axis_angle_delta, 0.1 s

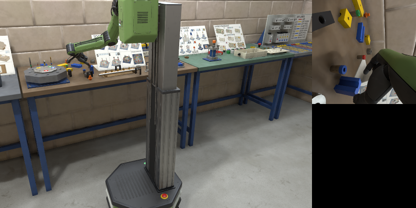R 232 -648 938, -72 -9 -69, 11 -99 2, 36, tips 15 12 124, 15 81 125, 6 43 74, -10 40 66. Base. Camera 472 1319 1472, -35 -84 -41, -93 37 3

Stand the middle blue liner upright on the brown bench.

position: 0.0 0.1 -0.2; rotation: -0.92 -0.25 0.31 0.2; gripper: 3.5; thumb: 0.0 0.0 0.0; index: 0.0 0.0 0.0; middle: 0.0 0.0 0.0; ring: 0.0 0.0 0.0
base: 0.0 0.0 0.0
